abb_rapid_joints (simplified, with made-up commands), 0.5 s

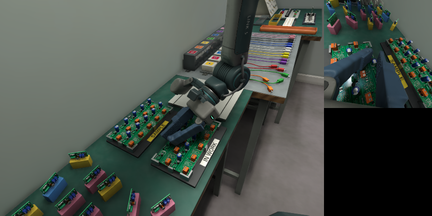R joints -6 68 111 120 57 0, 550 240 42, 34 77 -54, 92 -40 1, 15. Torso joints 316. Base. Camera 285 518 424, 57 -57 -59, -75 -65 -9
MoveAbsJ [-6.2,68.2,111.1,119.6,57.4,-0.2], v10, fine, tool0;
g_MoveTo 15.0;
Set_torso [315.7];
Set_base [0.0,0.0,0.0];

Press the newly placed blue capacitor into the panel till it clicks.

MoveAbsJ [-5.9,65.5,113.8,119.4,57.4,-0.2], v40, fine, tool0;
Set_base [0.0,0.2,0.0];
